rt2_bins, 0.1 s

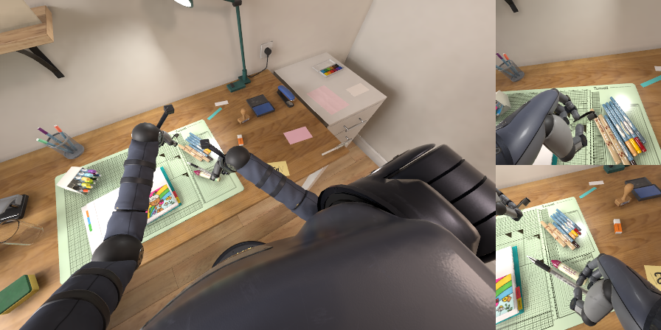R 450 -67 841, -1 63 -78, 74 -52 -43, 0, tips 18 36 106, 19 54 108, 7 45 63, -10 42 56, -22 42 51. L 648 15 882, 4 -36 -93, -91 -40 11, 2, tips 17 -33 107, 19 -56 107, 6 -45 63, -10 -43 56, -22 -42 51. Camera 108 -32 1485, 43 -24 -87, -49 -87 0

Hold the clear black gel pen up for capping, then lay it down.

0 130 131 131 140 131 122 254 128 128 128 128 128 128 128 128 128 128 128 128 128 128 128 126 123 134 121 129 140 255 128 128 128 128 128 128 128 128 128 128 128 128 128 128 128
